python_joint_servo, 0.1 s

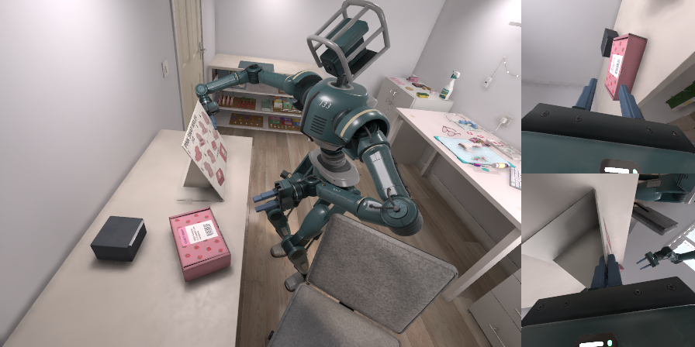R joints 90 64 -108 69 147 -84 112, 461 -336 953, -15 76 -64, -84 24 49, 3. L joints 55 73 -100 140 -34 -71 15, 425 245 960, 97 -3 -23, -23 1 -97, 40. Torso joints 402. Base. Camera 671 793 1551, -32 -73 -61, -94 33 10
right.servo_j([1.563, 1.109, -1.878, 1.210, 2.562, -1.472, 1.952])
right.gripper.move(0.003)
left.servo_j([0.955, 1.273, -1.745, 2.451, -0.591, -1.234, 0.254])
left.gripper.move(0.040)
torso.move(0.402)
base.move(0.000, 0.000, 0.000)

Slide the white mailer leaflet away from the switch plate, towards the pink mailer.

right.servo_j([1.537, 1.005, -1.853, 1.127, 2.574, -1.480, 1.914])
right.gripper.move(0.000)
left.servo_j([0.956, 1.273, -1.745, 2.451, -0.591, -1.233, 0.254])
